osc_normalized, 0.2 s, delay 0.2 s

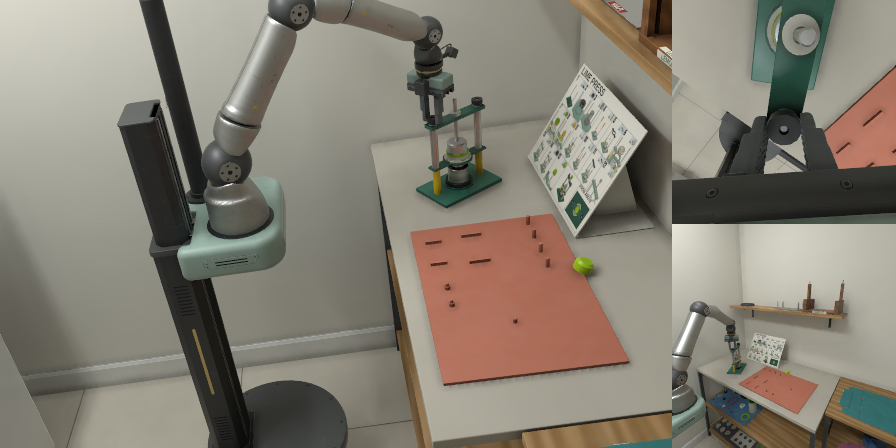R 548 184 240, 0 1 -100, 70 -71 0, 28. Base. Camera 310 -1575 1086, -2 84 -54, 99 -6 -13

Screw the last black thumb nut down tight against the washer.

[0.000, 0.000, 0.000, 0.000, 0.000, -0.656, 0.65, 0.000, 0.000, 0.000]
